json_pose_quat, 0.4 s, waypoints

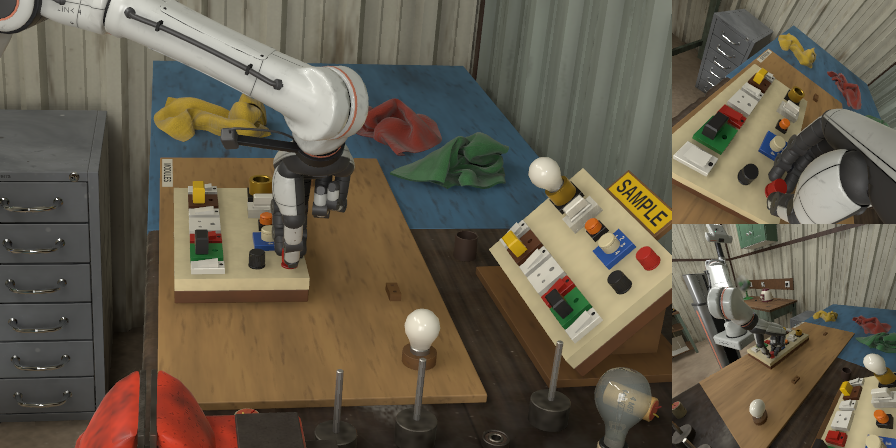R 576 -249 81, -1 0 -100, 31 95 0, 10, tips 21 51 176, 34 83 178, 9 80 178, -14 61 80, -31 59 72. Base. Camera 56 -1556 755, 37 83 -41, 92 -38 6
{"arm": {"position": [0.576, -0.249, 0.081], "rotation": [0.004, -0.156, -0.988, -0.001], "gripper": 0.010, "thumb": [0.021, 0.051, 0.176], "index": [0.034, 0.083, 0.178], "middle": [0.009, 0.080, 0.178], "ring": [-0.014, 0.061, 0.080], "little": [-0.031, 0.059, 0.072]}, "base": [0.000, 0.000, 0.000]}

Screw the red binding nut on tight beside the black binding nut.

{"arm": {"position": [0.575, -0.249, 0.080], "rotation": [0.000, -0.199, -0.980, -0.001], "gripper": 0.000, "thumb": [0.023, 0.068, 0.171], "index": [0.032, 0.074, 0.175], "middle": [0.008, 0.072, 0.175], "ring": [-0.014, 0.062, 0.079]}}
